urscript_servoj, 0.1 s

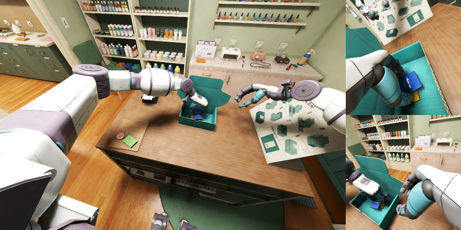R joints 80 66 -80 103 99 -38 30, 681 -230 219, -14 60 -78, 98 18 -3, 36, tips 21 30 153, 30 86 154, 6 86 154. L joints 86 31 -100 85 101 -40 -33, 697 -18 48, 0 0 -100, -22 98 0, 50, tips 21 -20 153, 30 -91 154, 6 -91 154. Torso joints 563. Base. Head 14 49. Camera 112 19 661, 64 16 -75, 25 -97 0
servoj([1.3893, 1.1507, -1.3950, 1.7916, 1.7362, -0.6560, 0.5238]) # right
rq_move(178) # right
set_thumb([0.021, 0.030, 0.153]) # right
set_index([0.030, 0.086, 0.154]) # right
set_middle([0.006, 0.086, 0.154]) # right
servoj([1.5075, 0.5445, -1.7423, 1.4805, 1.7676, -0.6972, -0.5822]) # left
rq_move(148) # left
set_thumb([0.021, -0.020, 0.153]) # left
set_index([0.030, -0.091, 0.154]) # left
set_middle([0.006, -0.091, 0.154]) # left
set_torso([0.563])
set_base([0.000, 0.000, 0.0000])
set_head([0.2505, 0.8484])

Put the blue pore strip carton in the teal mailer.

set_thumb([0.022, 0.030, 0.153]) # right
set_index([0.030, 0.085, 0.155]) # right
set_middle([0.006, 0.087, 0.154]) # right
servoj([1.4879, 0.5402, -1.7410, 1.4697, 1.7571, -0.6847, -0.5907]) # left
rq_move(178) # left
set_thumb([0.021, -0.022, 0.153]) # left
set_index([0.030, -0.090, 0.154]) # left
set_middle([0.006, -0.090, 0.154]) # left
set_base([0.000, 0.000, -0.0001])
set_head([0.2485, 0.8464])
